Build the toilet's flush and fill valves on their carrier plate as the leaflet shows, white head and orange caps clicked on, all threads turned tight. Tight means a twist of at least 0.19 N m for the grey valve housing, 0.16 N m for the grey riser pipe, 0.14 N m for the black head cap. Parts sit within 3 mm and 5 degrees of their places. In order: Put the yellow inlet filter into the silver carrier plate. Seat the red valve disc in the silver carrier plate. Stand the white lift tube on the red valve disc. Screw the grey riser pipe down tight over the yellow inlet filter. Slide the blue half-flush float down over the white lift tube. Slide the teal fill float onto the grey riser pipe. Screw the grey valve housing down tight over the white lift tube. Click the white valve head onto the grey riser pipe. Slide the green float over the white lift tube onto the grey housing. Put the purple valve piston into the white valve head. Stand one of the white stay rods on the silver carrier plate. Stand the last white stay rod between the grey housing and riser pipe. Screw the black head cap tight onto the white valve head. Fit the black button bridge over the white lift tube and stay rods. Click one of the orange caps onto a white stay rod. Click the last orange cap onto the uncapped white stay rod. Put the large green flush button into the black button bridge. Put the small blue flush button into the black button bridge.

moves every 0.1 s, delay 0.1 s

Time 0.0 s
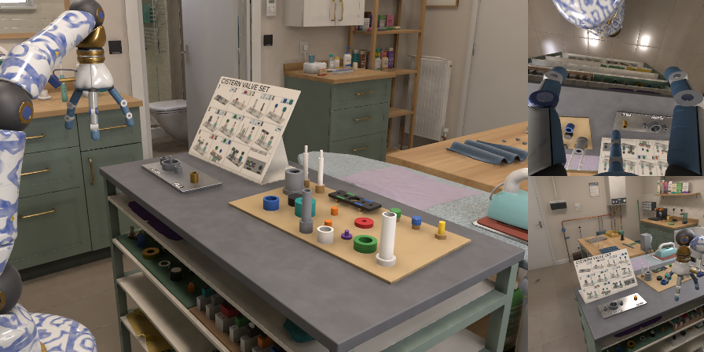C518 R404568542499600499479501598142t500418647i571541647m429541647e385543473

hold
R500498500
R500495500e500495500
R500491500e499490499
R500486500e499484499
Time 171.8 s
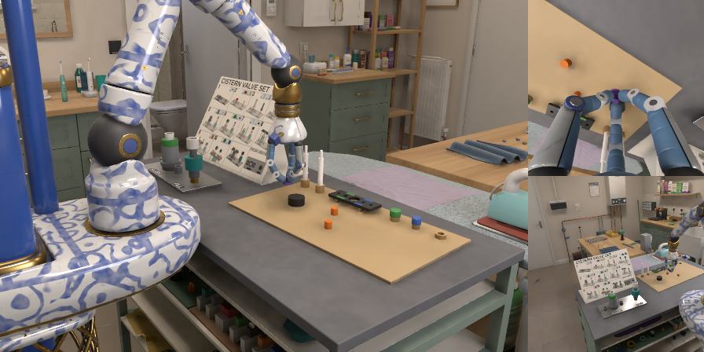C518 R513597540501600500435501576010t500488646i511506647m488507647e456484508

R451485544500489501500
R451486544500489501500
R452486544500489501500
R452486543501490501500e486500510
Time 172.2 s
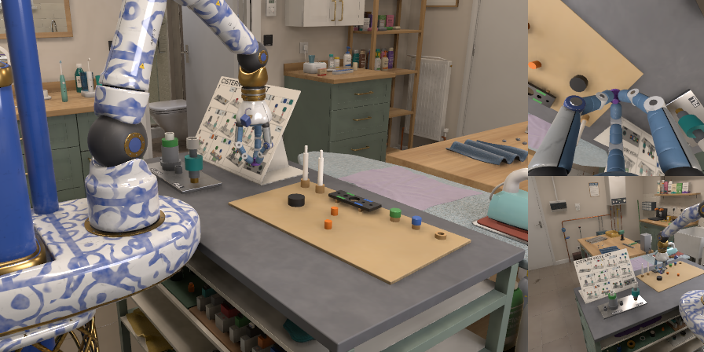C518 R493591559501600499424501565010t500488646i511506647m488507647e448482509

R452485543501490501500
R451485544500490501500
R452486544500491501500
R453486543501492501500
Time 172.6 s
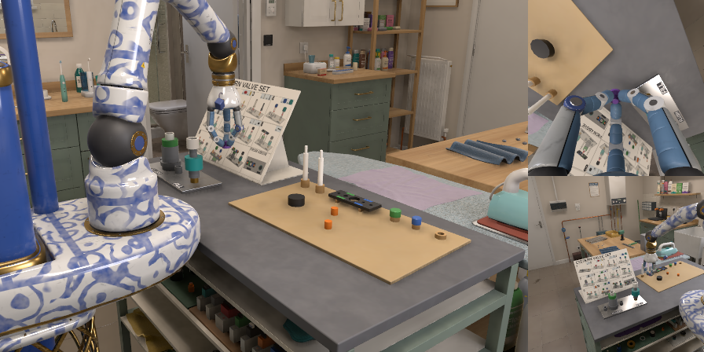C518 R473585578501600499415501553010t500488646i511506647m488507647e443482514

R456488539501493501500
R460491534500495501500
R471497525500497501500
R483503516501498501500
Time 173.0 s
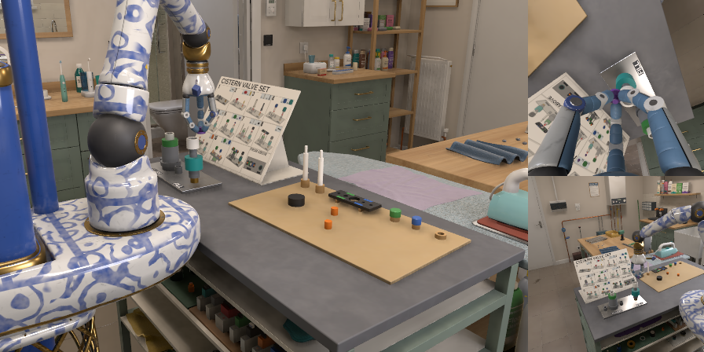C518 R455580595500600499410501544010t500488646i511506647m488507647e440485522

R492505508
R498506502
hold
hold
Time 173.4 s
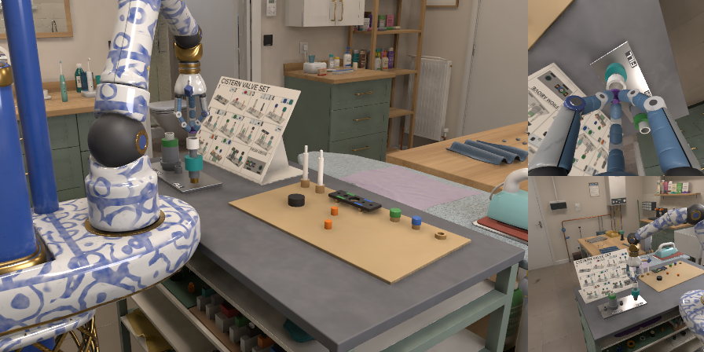C518 R451582600500600500410500543010t500488646i511506647m488507647e440487526

hold
hold
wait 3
R500501500
R500503500500500501500
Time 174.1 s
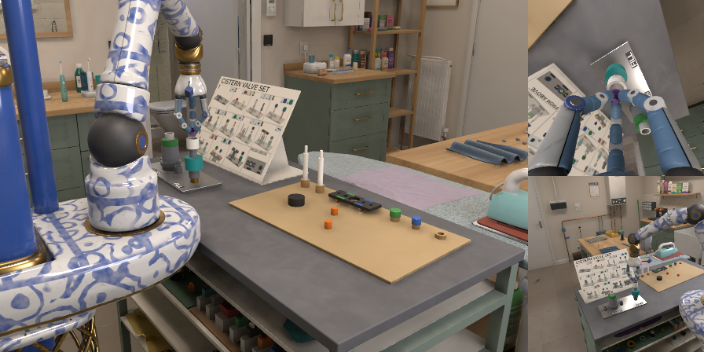C518 R451582600500600500410500543010t500488646i511506647m488507647e440487525

R500505499501500502500
R500506499501500502500
R500505499501500502500
R500505499
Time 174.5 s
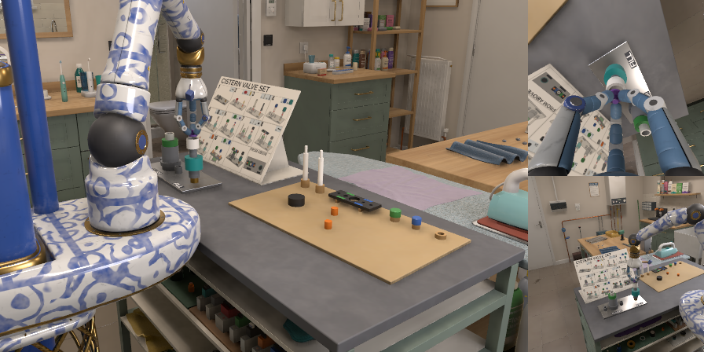C518 R451584600497600501410497543010t500488646i511506647m488507647e441487525

R500506499
R500506500
R500506500
R500506500
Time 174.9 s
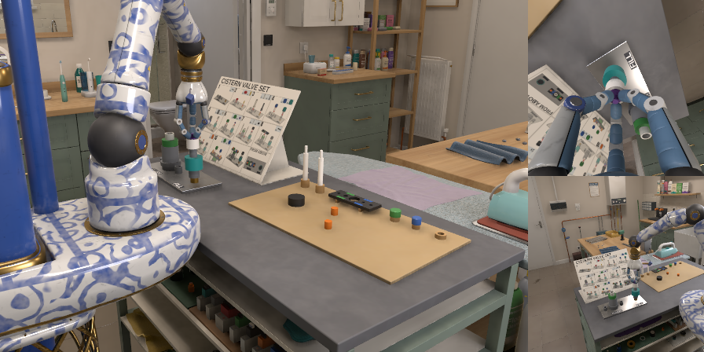C518 R451587599497600501410496543010t500488646i511506647m488507647e441487526

R500500500
hold
hold
hold
hold
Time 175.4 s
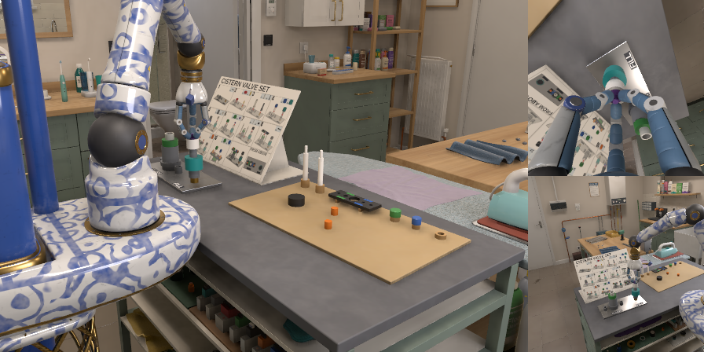C518 R451587599497600501410496543010t500488646i511506647m488507647e441487526

hold
R500500500500501500500
Rt500505497i492495494m508495495
R501500500500502500500t500500499i498499498m502498498
R501500500500502500500t500496500i503502499m498501499
Rt500495501i504503500m497501500
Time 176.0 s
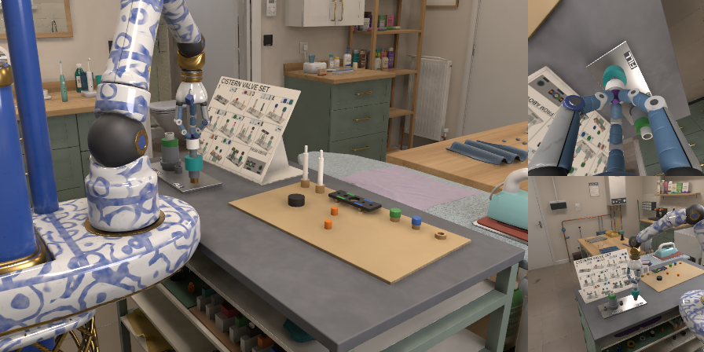C518 R451587599497600501411496545011t500487646i512506647m488507646e441487526

R500499500
hold
Rt500498501
R501499500t500497500i502501500m497502500
R505492499
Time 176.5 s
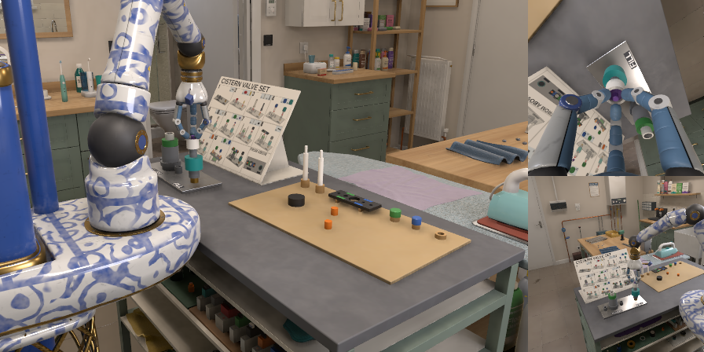C518 R451587599497600501411496545019t500482647i515509647m485508646e441487526

R511485499500501500500
R527485498500505500500
R544489498499509500500
R557494497499514500500
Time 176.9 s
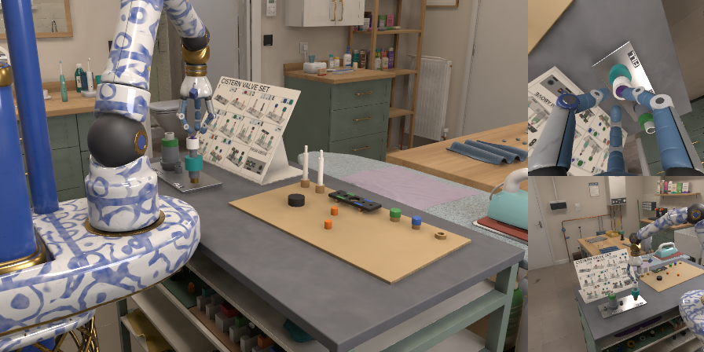C518 R456582599497600502412496548024t500480647i517510647m483510646e442487525

R561498497499518499500
R563501497499520499500
R563502497499522499500
R564502497500523499500
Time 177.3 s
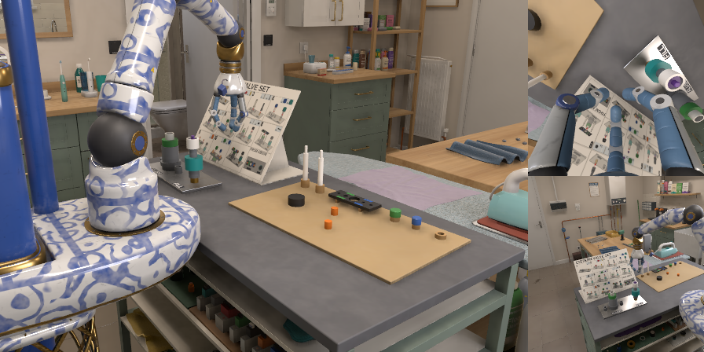C518 R481581597497600500426498567024t500480647i517510647m482510646e450490527

R564501496500523499500
R564501496500521498500
R563502496500520498500
R557503497500516499500
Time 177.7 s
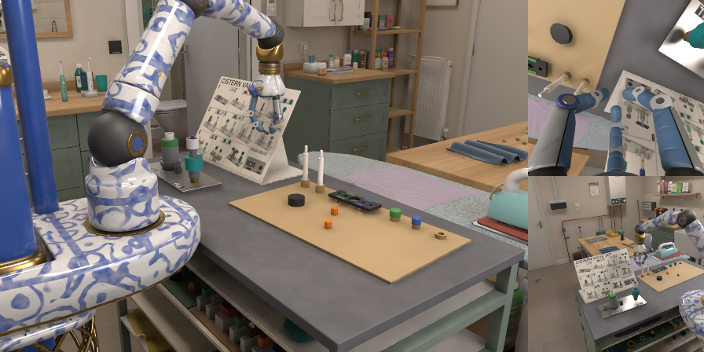C518 R508581595498600500452499587024t500480647i517510647m482510646e461497532

R548504497500512499500
R534506498500508499500
R521507499500504499500
R510507500
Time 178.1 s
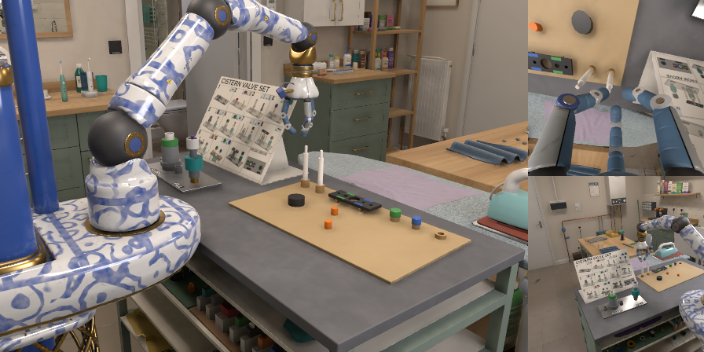C518 R528583593499600500469500595024t500480647i517510647m482510646e472506536

R503506500
hold
hold
hold
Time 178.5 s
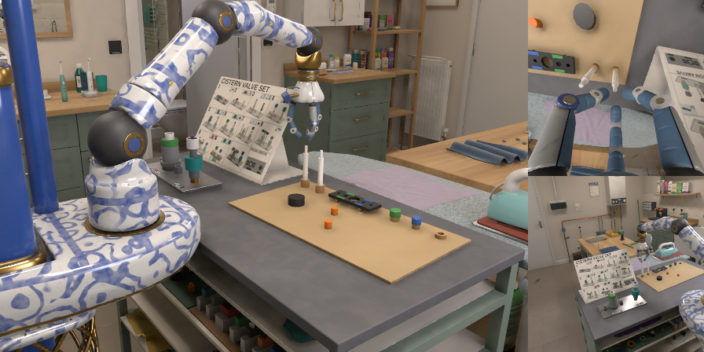C518 R531586593500600500470500595024t500480647i517510647m482510646e474508536

R500509499
R500518498
R500525499
R500527499
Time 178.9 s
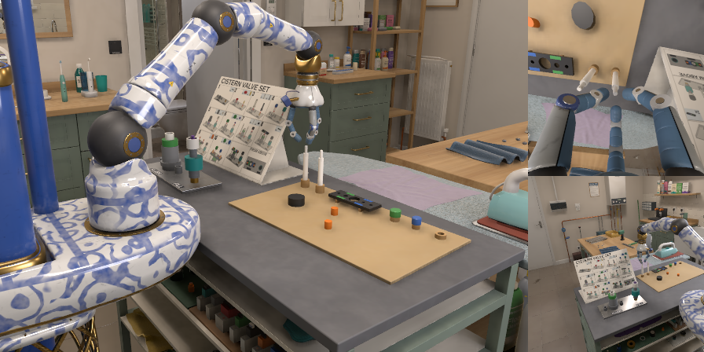C518 R531589592500600500470500595024t500480647i517510647m482510646e474509537

R500524500
R500518500t500503500i498499500m502499500e499505505
R500510500t500505500i496497500m504498500
R500506500t500505500
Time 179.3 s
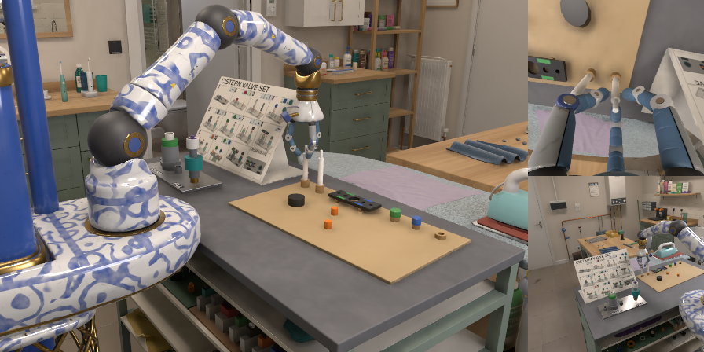C518 R531599592500600500470500595023t500480647i517510647m483510646e475511538

Rt500505500i495497500m504498500
R500501500t500505500i495498500m504498500
Rt500505500i495498500m504498500
Rt500501499i498499499m501499499
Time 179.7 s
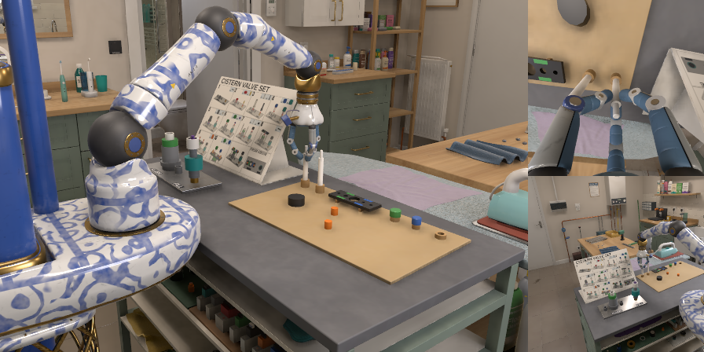C518 R531601592500600500470500595012t500487647i512507647m487508647e475512539

Rt500505497i493495495m507496496
Rt500510494i487492491m513492492
R500498500t500513493i484491489m516491490
R500488500i485492491
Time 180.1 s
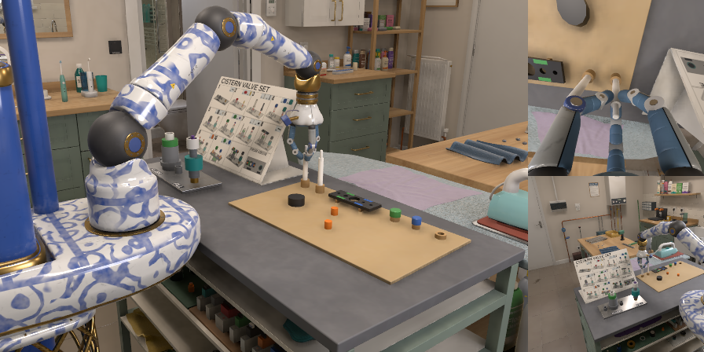C518 R531601592500600500470500595009t500488646i510505646m488507646e475512539

R498477499
R485467495500501500500
R470463492500503500500
R453469489500505500500
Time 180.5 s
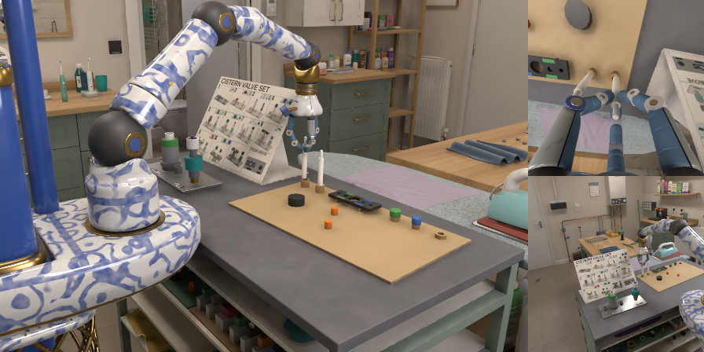C518 R529593592500600500470500596009t500488646i510505646m488507646e472507537

R441479489500506500500
R435483496500508501500
R434484506499509501500
R437484518499510501500
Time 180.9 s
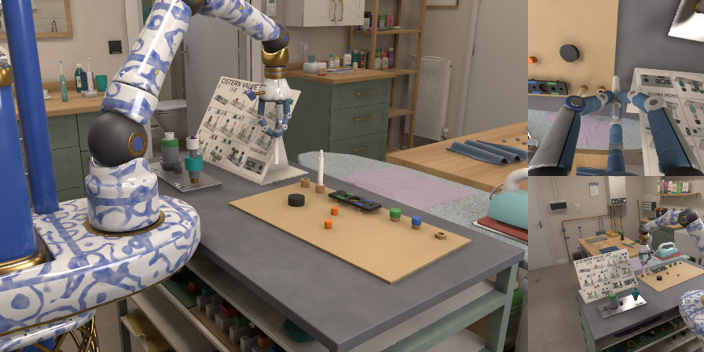C518 R506582589501600501479499598008t500488646i510505646m488507646e456493528

R440484527499510501500
R442485533500511502500
R444485536500511501500
R445484536500511501500
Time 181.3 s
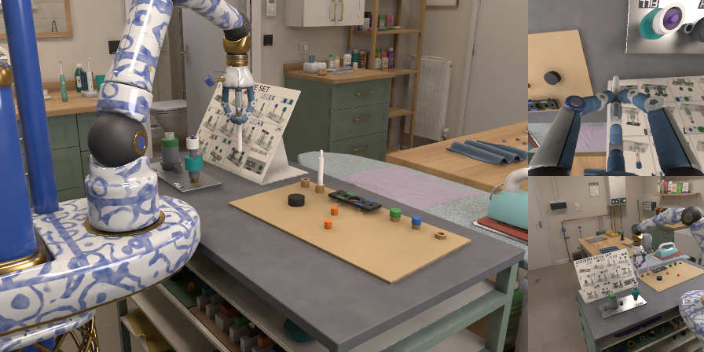C518 R481575600501600500494500600008t500488646i510505646m488507646e446490529

R445484536500511501500e479511521
R446484536500510501500
R446484537500510501500
R446484537501510501500
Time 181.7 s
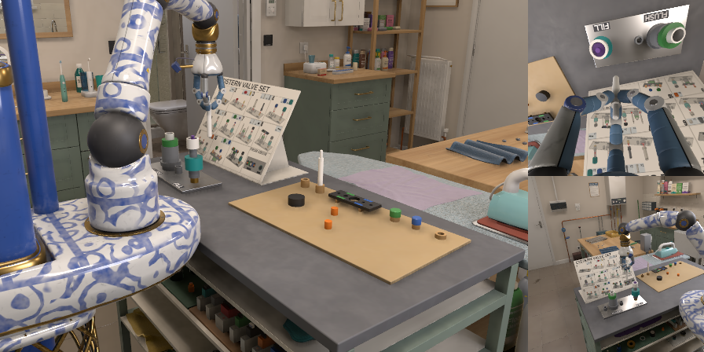C518 R458569616500600499510501600008t500488646i510505646m488507646e438494538

R446486536501509501500
R446490536501508500500
R448498536500507500500
R455518531501505501500
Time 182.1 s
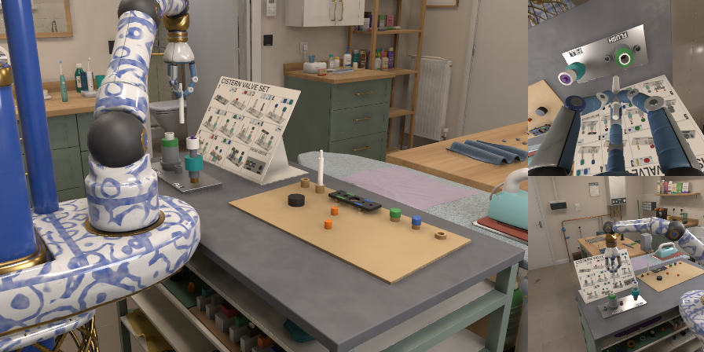C518 R436563632501600500523500597008t500488646i510505646m488507646e430506551

R465540525502503501500
R479551515501501501500
R491553508i485493491m515490491
R499544503
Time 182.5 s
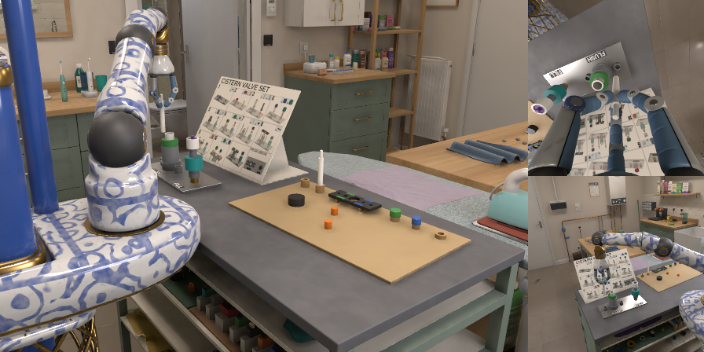C518 R421576643500600500529500596008t500488646i510505646m488507646e424523562

R501532501500500500500
R501519500
R501511500
hold
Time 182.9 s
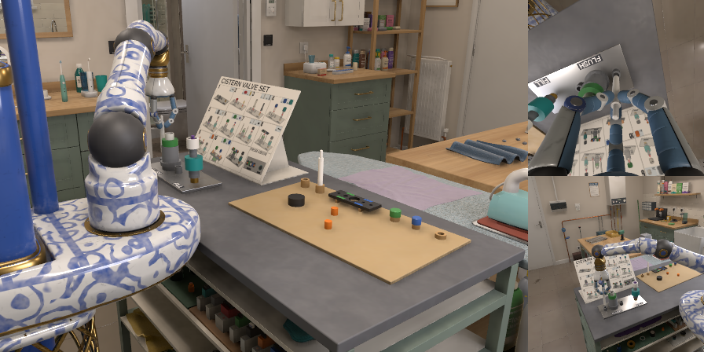C518 R420591644500600499529501596008t500488646i510506646m488507646e423524562

hold
hold
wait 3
R500501500
R499504500500500499500
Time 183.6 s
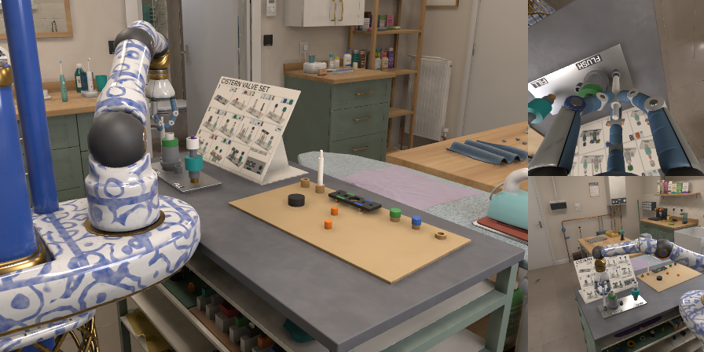C518 R421592644500600500528500596008t500488646i510506646m488507646e423524562

R499505500
R499505501500500499500
R499504501500500499500
R499505500
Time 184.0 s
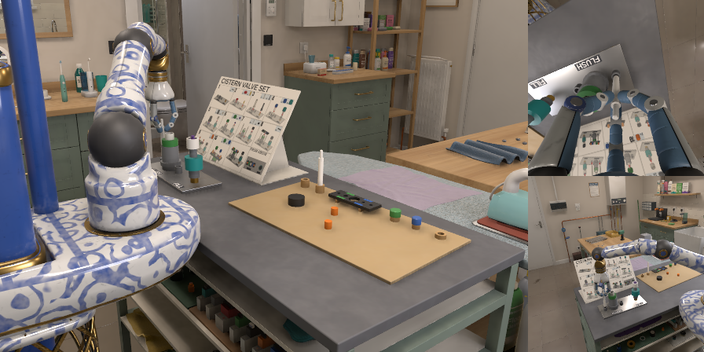C518 R420593644501600500528500596008t500488646i510506646m488507646e423524563

R500506500
R501505500
R500505500
R500505499
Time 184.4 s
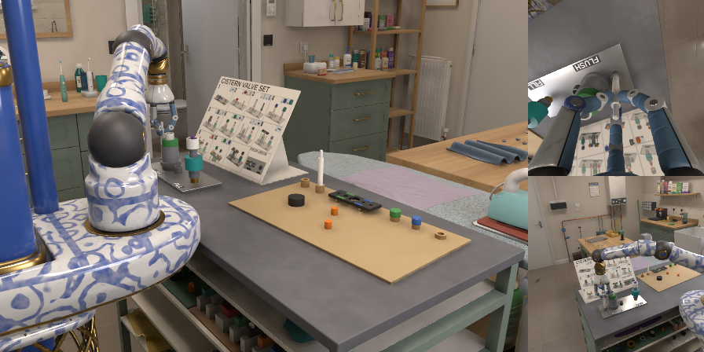C518 R420596644502600499528500596008t500488646i510506646m488507646e423525563

R500506499
R500505500
R500505500
R500505500
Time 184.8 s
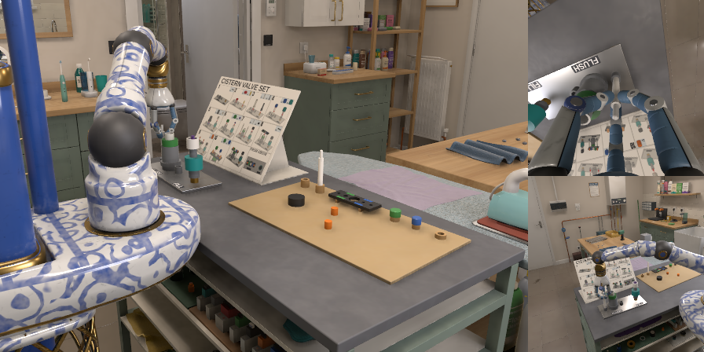C518 R420598644502600499528500596008t500488646i510506646m488507646e422525563

R500505500
R500506500
R500504500
R500499500
